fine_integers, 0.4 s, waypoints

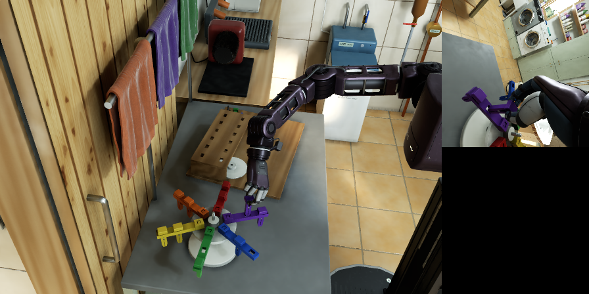R 543 161 185, 35 16 -92, -42 91 0, 15, tips 13 24 104, 20 52 105, 6 52 105, -9 36 47, -18 35 43. Base. Camera 510 1016 1093, 11 -76 -65, -99 -15 2
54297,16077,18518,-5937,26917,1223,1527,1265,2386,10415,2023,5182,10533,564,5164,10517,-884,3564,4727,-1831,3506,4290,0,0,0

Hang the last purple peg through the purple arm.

54308,16053,17658,-5936,26920,1219,29,1413,3790,10012,1895,4482,10313,508,4415,10212,-900,3578,4698,-1797,3511,4298,-1,2,0
